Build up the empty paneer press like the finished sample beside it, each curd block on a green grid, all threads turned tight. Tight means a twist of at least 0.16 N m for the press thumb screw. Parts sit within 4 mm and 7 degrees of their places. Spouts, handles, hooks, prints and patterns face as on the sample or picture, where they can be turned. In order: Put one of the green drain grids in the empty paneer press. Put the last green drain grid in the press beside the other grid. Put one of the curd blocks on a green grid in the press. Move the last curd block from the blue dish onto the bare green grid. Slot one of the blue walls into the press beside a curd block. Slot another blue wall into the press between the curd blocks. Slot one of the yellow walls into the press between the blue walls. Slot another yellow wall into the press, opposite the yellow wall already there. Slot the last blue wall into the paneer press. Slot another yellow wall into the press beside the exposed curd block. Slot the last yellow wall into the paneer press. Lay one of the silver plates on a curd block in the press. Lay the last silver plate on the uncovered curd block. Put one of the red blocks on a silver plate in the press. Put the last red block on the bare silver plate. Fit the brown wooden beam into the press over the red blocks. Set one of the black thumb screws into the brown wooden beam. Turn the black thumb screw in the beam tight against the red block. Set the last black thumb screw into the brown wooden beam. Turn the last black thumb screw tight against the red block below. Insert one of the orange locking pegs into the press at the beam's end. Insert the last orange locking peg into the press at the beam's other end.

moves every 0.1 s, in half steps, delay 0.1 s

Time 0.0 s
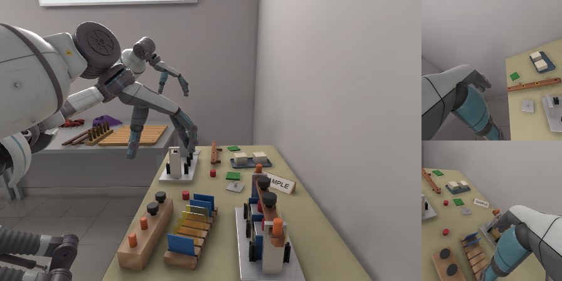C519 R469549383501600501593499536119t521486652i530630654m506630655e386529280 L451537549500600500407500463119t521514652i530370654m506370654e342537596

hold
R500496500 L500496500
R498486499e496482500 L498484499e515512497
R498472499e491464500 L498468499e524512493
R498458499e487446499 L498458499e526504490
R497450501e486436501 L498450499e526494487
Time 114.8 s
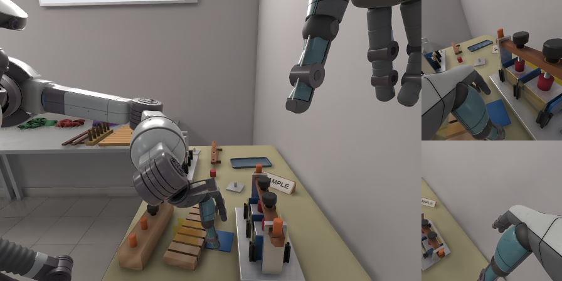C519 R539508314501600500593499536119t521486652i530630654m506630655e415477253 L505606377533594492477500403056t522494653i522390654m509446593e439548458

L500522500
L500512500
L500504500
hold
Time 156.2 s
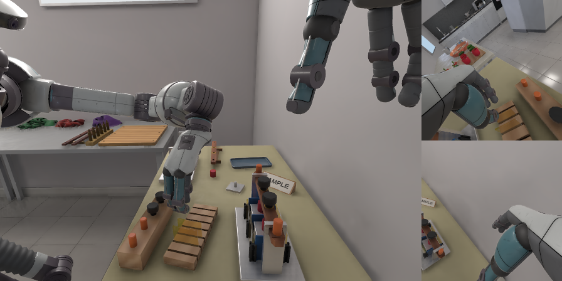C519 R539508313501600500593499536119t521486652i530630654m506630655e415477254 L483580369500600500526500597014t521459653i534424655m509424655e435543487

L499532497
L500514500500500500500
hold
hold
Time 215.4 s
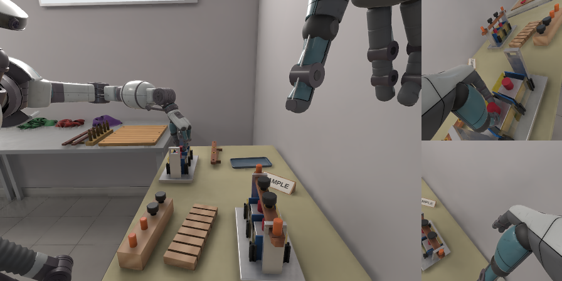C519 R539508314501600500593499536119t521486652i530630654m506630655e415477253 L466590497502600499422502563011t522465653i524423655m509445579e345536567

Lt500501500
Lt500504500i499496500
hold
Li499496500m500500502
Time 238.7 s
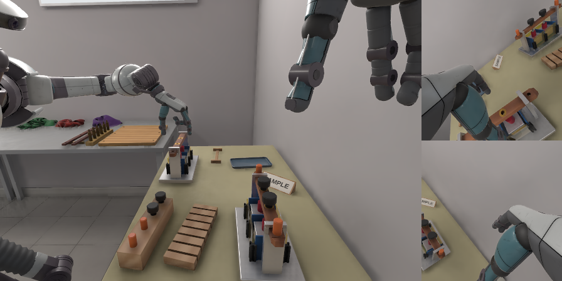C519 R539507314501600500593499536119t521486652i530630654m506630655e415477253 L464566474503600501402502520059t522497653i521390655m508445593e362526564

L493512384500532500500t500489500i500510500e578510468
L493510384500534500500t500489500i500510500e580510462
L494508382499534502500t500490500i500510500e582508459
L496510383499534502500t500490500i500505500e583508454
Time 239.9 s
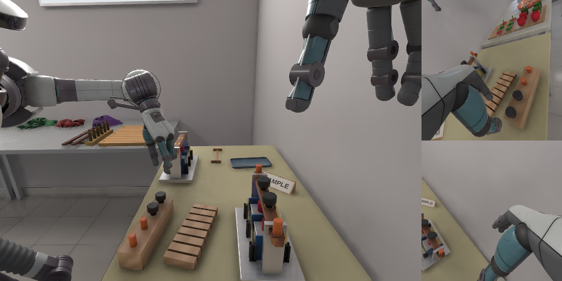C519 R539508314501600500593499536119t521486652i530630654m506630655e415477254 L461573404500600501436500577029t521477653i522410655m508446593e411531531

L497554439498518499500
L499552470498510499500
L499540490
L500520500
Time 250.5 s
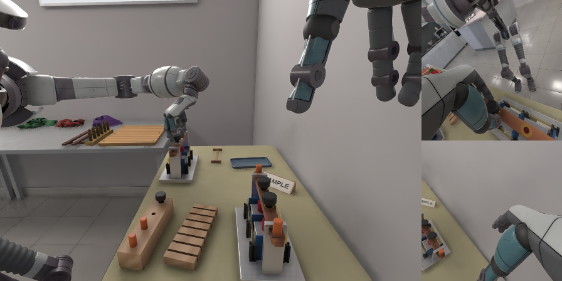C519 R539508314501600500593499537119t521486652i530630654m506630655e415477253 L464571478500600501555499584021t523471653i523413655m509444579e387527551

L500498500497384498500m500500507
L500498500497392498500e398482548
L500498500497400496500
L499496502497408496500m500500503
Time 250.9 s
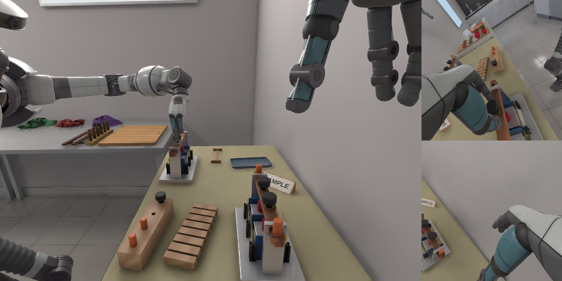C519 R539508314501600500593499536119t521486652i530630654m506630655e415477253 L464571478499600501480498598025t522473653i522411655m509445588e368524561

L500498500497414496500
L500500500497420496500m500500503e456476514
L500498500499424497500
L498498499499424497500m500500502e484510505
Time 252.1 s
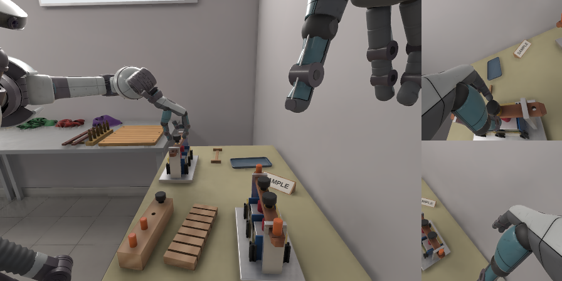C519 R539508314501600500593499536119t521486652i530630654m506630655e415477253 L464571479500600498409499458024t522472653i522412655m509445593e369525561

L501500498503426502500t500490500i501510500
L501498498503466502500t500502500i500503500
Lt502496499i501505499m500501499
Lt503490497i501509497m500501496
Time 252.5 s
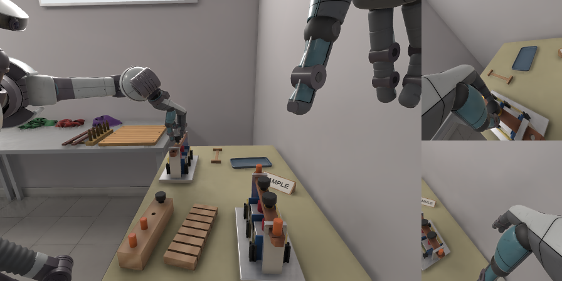C519 R539508313501600500593499536119t521486652i530630654m506630655e415477254 L464571479501600499443500418017t520469654i523418656m509445593e385526553

Lt503485496i502512496
Lm500500496
Lt502486497i502514497m500500496
Lm500500496
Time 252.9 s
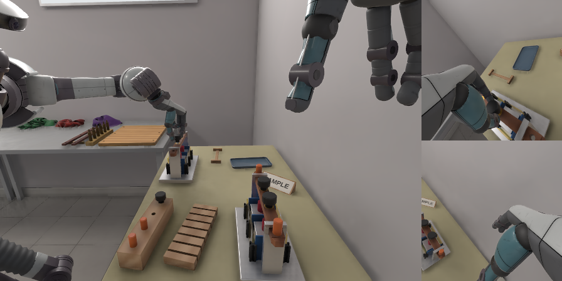C519 R539508314501600500593499536119t521486652i530630654m506630655e415477254 L464571479500600500443500418015t521467653i523419655m509446588e386526552

Lm500500496
L499500502500524500500
L502500501500566500500m500500496e433490538
L501500503500598500500
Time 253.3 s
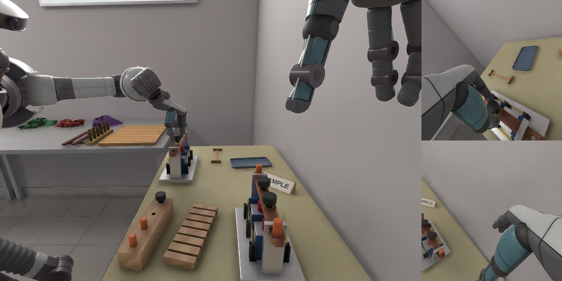C519 R539508313501600500593499536119t521486652i530630654m506630655e415477253 L464571479500600500435500424015t521468653i523419655m509446584e381525555

L499500502498610499500t502486497i502513496m500500496e385494555
L499500502498608499500e390494549
L502498501497600498500m500499498e410486535
L503498502497592498500
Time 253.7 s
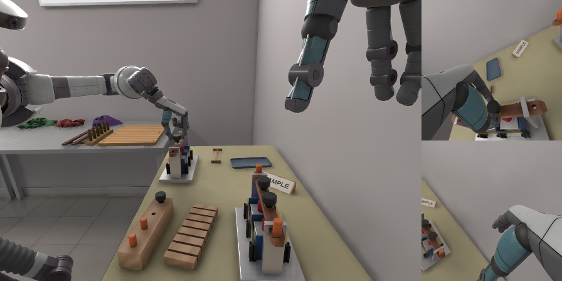C519 R539507314501600500593499536119t521486652i530630654m506630655e415477253 L464571479499600502401499487015t522468653i523419655m509446579e362523564

L503498499497586498500
L502500501497582498500e470500509
L501498498496580500500
L502498501497580501500
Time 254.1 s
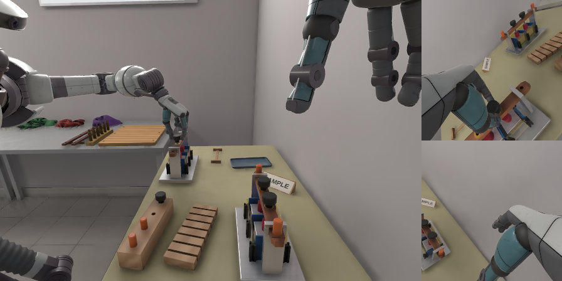C519 R539508314501600500593499536119t521486652i530630654m506630655e415477253 L464571479500600501408500538015t522468653i523419655m509445579e356523566

L501498498497580501500e519510495
L501498498497580501500e534504489
L501498498499586502500
L499500497499592502500
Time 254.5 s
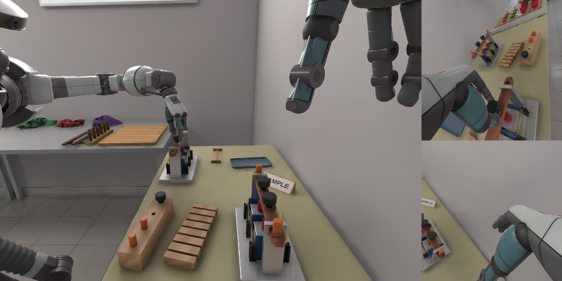C519 R539508314501600500593499536119t521486652i530630654m506630655e415477253 L464571479501600500441500581015t522467653i523419655m509445579e359524565

L500502496499600502500e583518466
L500500496501608503500
L499498497502614501500e604504448
L497498496502616501500t500487497m500499500
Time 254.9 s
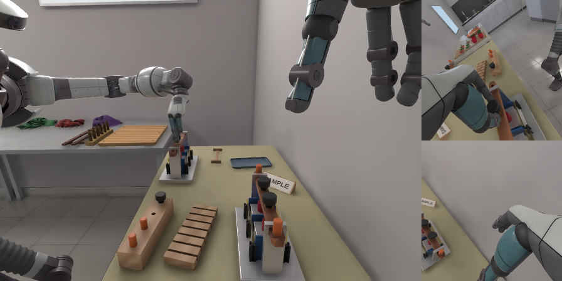C519 R539508314501600500593499536119t521486652i530630654m506630655e415477254 L464571478501600500505500600015t522467653i523419655m509445579e373527559

L497498498503616502500t500494499i501506499e601496437
L497500498503616502500t500501500i500499500m500501500e594480438
L500498500503586502500m500501500
L500498500505542503500
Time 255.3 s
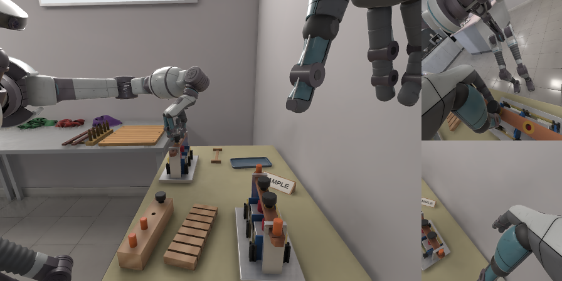C519 R539508314501600500593499536119t521486652i530630654m506630655e415477254 L464571478502600498575500566017t522468653i523418655m509444579e392527548

L501498503503482502500t500501500i500499500e495492504
L500500504502430501500
L500500504500396500500t500505500i499494500m500500502e421500555
L498502503500386500500m500501507
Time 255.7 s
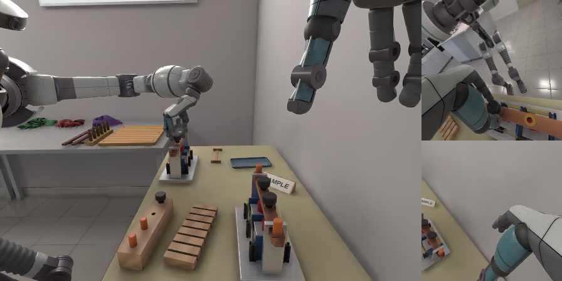C519 R539508313501600500593499536119t521486652i530630654m506630655e415477253 L464571478501600500574499568019t522470653i523416655m509445579e393525548

L499498502498384499500t499503500m500500507e398492560
L500500500498384499500t499500500m500500508
L502498501497390498500m500500507
L499500502497398498500m500500506e407482540
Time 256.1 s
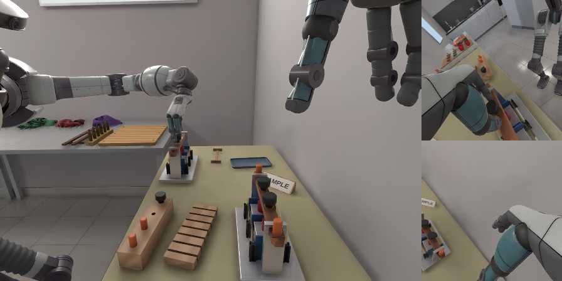C519 R539508314501600500593499536119t521486652i530630654m506630655e415477253 L464571478499600502495498600025t522473653i522411655m509446588e370524561

L499498502497406496500i500501500m500500503
L499496502497414496500m500500502
L498500499497420496500
L500500500499422497500e464476512
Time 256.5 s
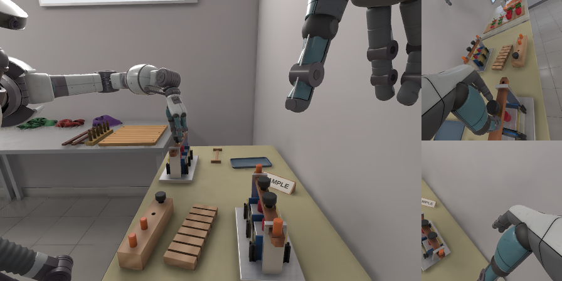C519 R539508314501600500593499536119t521486652i530630654m506630655e415477253 L464571479499600501437499578024t521473653i522411655m509446592e357520565

L500500500499424497500
L500498500499424497500e492516502
L498500499499422497500e509546496
L500500500501416498500
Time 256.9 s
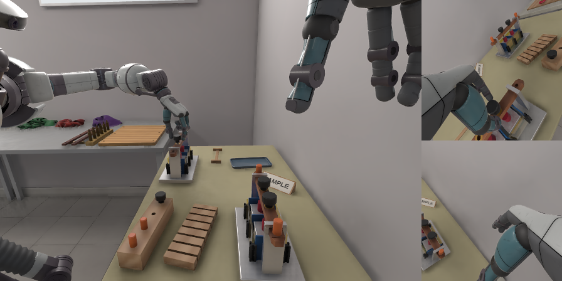C519 R539508314501600500593499536119t521486652i530630654m506630655e415477253 L464571479500600500409500542024t521473653i522411655m509446593e355518566

L500500500501410498500
L501498498501404498500
L499500497503396499500
L501498498503390499500t500496500i501505500e611498452
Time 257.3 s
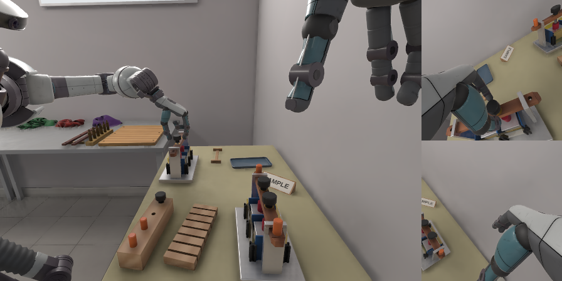C519 R539508314501600500593499536119t521486652i530630654m506630655e415477254 L464571479500600499403500474024t521473653i522411655m509446593e367524562

L501500498503388499500t500493500i501509500
L501498498504410500500t500490500i501511500e597500449
L499498497504450500500t500489500i501507500
L500498500t501498499i500504498
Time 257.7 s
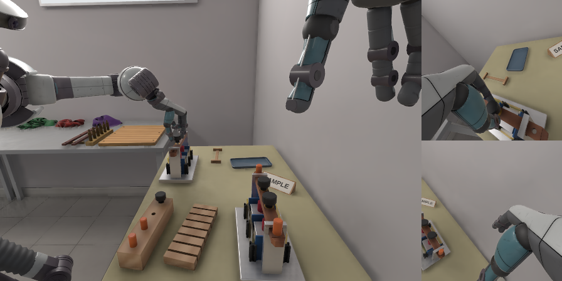C519 R539508314501600500593499536119t521486652i530630654m506630655e415477253 L464571479501600499437499422016t521468654i523417656m509446593e383525554

Lt502493498i501509497m500500497
Lt503489496i502514495m500501496
Lt503487497i502513497
L501500498500502500500t503486497i502514497m500500496
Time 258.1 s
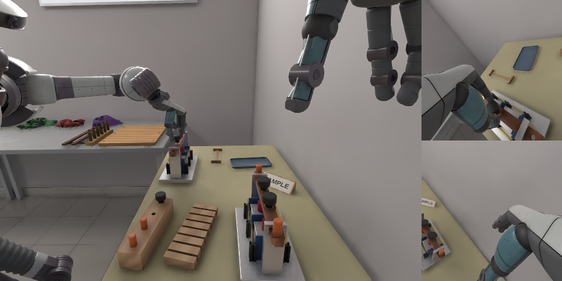C519 R539507314501600500593499536119t521486652i530630654m506630655e415477253 L464571479501600500443501418015t521468653i523419655m509446590e385524553

L500500500499536502500m500500496
L500500500499580502500m500500496e419492547
L498498503500606500500m500500496
L498500503498610499500e386496553
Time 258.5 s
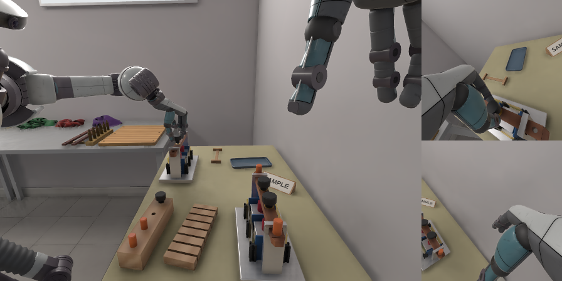C519 R539508313501600500593499536119t521486652i530630654m506630655e415477253 L464571479499600500424500434015t522468653i523419655m509446585e379524556

L501500503497604498500t500486497m500500496e397490541
L502500501497596498500e414486532
L500500500497590498500
L500498500497584498500m500499498
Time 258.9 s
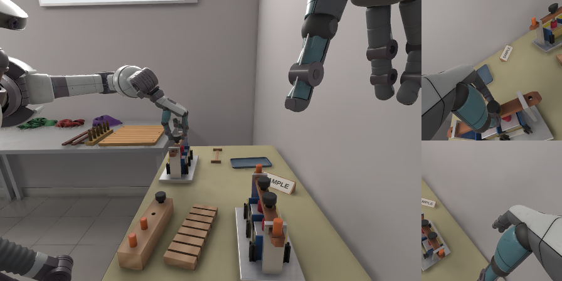C519 R539508314501600500593499536119t521486652i530630654m506630655e415477253 L464571479500600501400500508015t523468653i523419655m509446581e358521565

L499500502496582500500
L501500503497580501500e491502504
L501500503497578501500m500499499
L500500500499578502500e524500493
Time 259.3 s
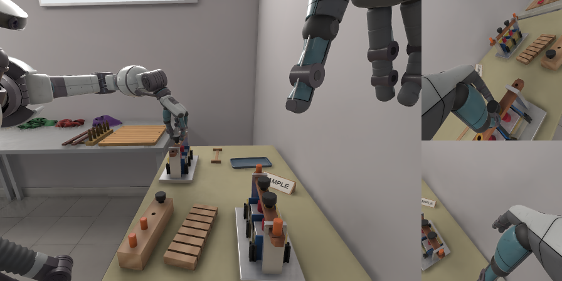C519 R539508314501600500593499536119t521486652i530630654m506630655e415477253 L464571479500600501416500554015t523467653i523418655m509445579e355522566

L500500500499580502500
L500500500499586502500e554510482
L500500500499592502500
L499500497500600500500
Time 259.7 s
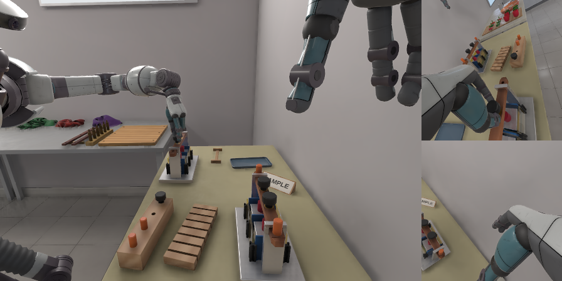C519 R539508314501600500593499536119t521486652i530630654m506630655e415477253 L464571479501600500458500591015t522467653i523418655m509445578e362524564

L499500497502610501500e599514454
L501500498503616502500
L501500498503618502500e610498438
L499502497503618502500t500494498i501508498
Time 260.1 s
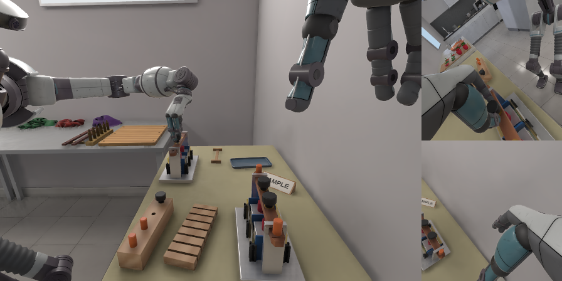C519 R539508314501600500593499536119t521486652i530630654m506630655e415477254 L464571479502600499539500592015t522467653i523418655m509445578e384528553

L498500499503618502500t500499500i500499500e595474436
L500500500503592502500t500501500
L500498500505548503500i500499500
L500500500505490503500i500499500e500492500
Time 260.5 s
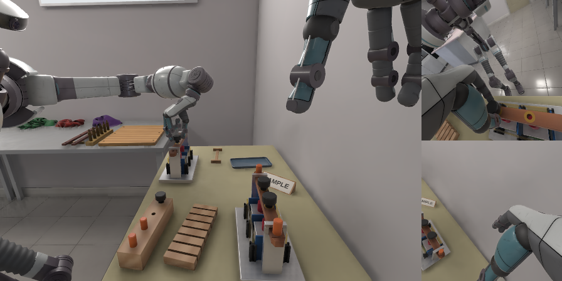C519 R539508313501600500593499536119t521486652i530630654m506630655e415477254 L464571478501600498589500545018t522469653i523417655m509445578e398525544

L499500502504432500500t500501500
L500500504501396498500t499505500i499495500m500500501e423502556
L500500504500382500500t499506500i499493499m500501507
L501498503498380499500t500504500i500495499m500502509e396498563
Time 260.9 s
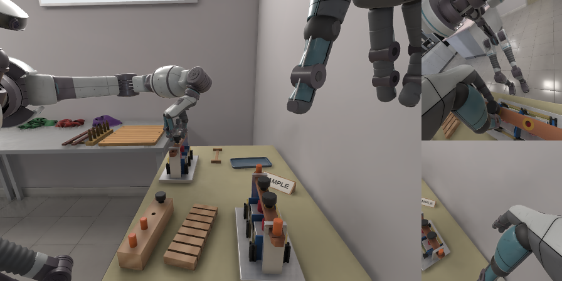C519 R539508314501600500593499537119t521486652i530630654m506630655e415477253 L464571478500600501560499580022t522472653i522413655m509445579e386525552

L499500502498380499500t500501500i500499500m500502509
L499500502497384496500t500499500i500501500m499500507e393486553
L501498503497392496500m499499505
L501498503497400496500e412474536
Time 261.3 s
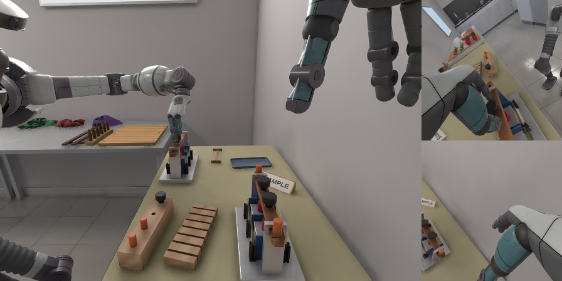C519 R539508314501600500593499536119t521486652i530630654m506630655e415477253 L464571478499600501484499599025t522474653i522411655m509447590e367522562

L499500502497410496500
L500498500497418496500m500500501
L498498499499424497500
L500498500499424497500
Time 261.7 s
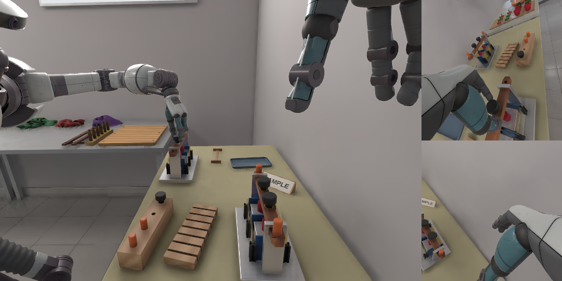C519 R539508314501600500593499536119t521486652i530630654m506630655e415477253 L464571479499600500430499572025t522473653i522411655m508446592e356518566

L500500500499424497500e486508504
L500500500499424497500e499536502
L500500500499420497500
L500500500501416498500
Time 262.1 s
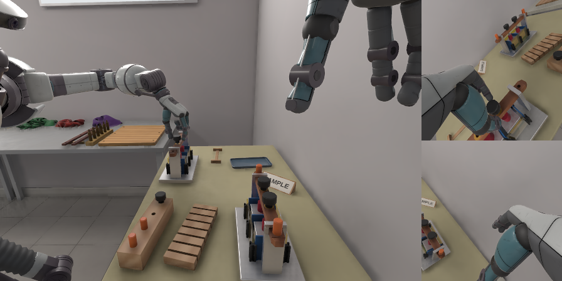C519 R539508314501600500593499536119t521486652i530630654m506630655e415477253 L464571479499600499404500528024t522473653i522411655m508446592e356522566

L500496500501410498500
L499498497503404499500
L501498498503396499500t500498500i500502500e601500458
L501500498503388499500t500494500i501505500
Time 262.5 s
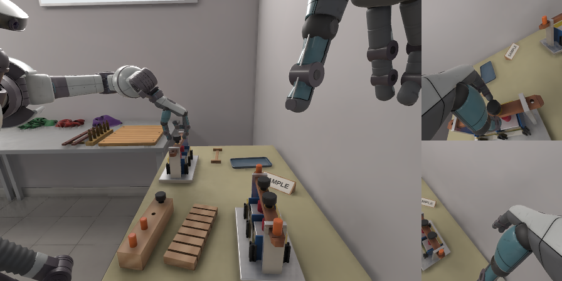C519 R539507314501600500593499536119t521486652i530630654m506630655e415477254 L463571479500600499406499466024t522473653i522411655m508446592e369523561

L501500498503392499500t500491500i501508500e617500437
L501500498504428500500t500490500i501510500
L501498498504468500500t500500499
Lt502497499i500504499m500500499
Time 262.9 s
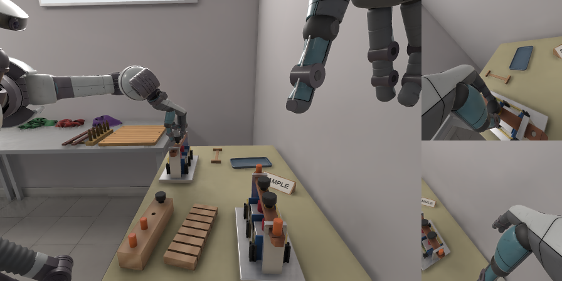C519 R539508313501600500593499536119t521486652i530630654m506630655e415477254 L464571479500600499442499419015t520467654i523417655m508446592e385523553

Lt503490497i501507497m500500496
Lt503485497i501509497
Lm500500496
Lt502487497i501511497m500500496
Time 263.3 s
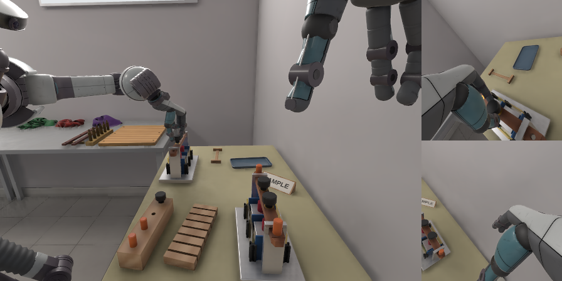C519 R539508314501600500593499536119t521486652i530630654m506630655e415477254 L463571479500600500443500418014t521467653i523418654m508446589e385523553

Li502512497m500500496
Lm500500496
L502498501500524500500m500500496
L502500501500568500500e429492541
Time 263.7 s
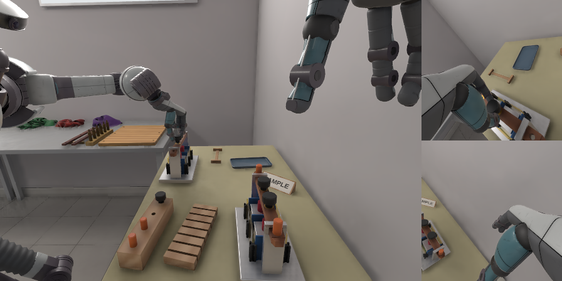C519 R539508314501600500593499536119t521486652i530630654m506630655e415477253 L464571479500600500442500418014t521466653i523418655m508446584e384523553

L501500503500600500500m500500496
L500498504499610497500
L503500504498606499500m500499498e394500546
L503498502497598498500e410484535
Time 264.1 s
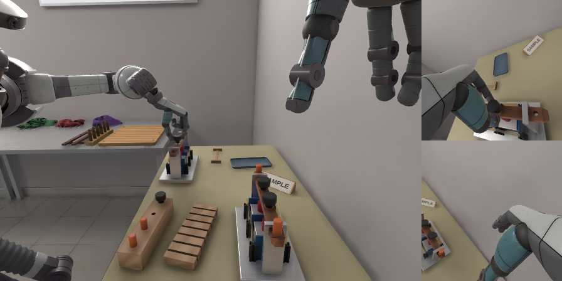C519 R539508314501600500593499537119t521486652i530630654m506630655e415477253 L464571479499600501408500462014t522466653i523418655m508446580e370522561

L504498500497592498500
L502498501497586498500
L502500501497582498500e473502508
L502498501497580498500
